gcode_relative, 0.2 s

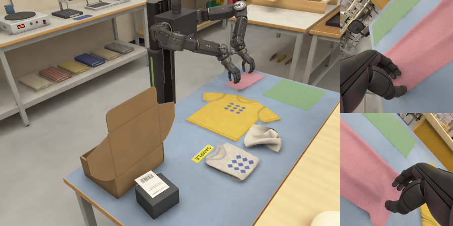R 580 -103 36, 1 0 -100, 100 0 1, 31, tips 13 18 104, 17 61 105, 3 61 105, -10 62 102, -23 63 92. L 560 107 13, 0 1 -100, -100 0 0, 23, tips 13 -21 104, 17 -57 106, 3 -57 105, -10 -58 102, -23 -59 92. Base. Camera 1368 -1589 882, -56 63 -55, 76 65 -4

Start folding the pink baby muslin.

T1 G91 G1 X0.0 Y0.0 Z0.0 A0.0 B0.0 C0.0 S30.9
T2 G91 G1 X0.2 Y-0.1 Z-1.0 A0.0 B0.0 C0.0 S23.3
T2 M100 (index) 1.0 -0.1 -0.3
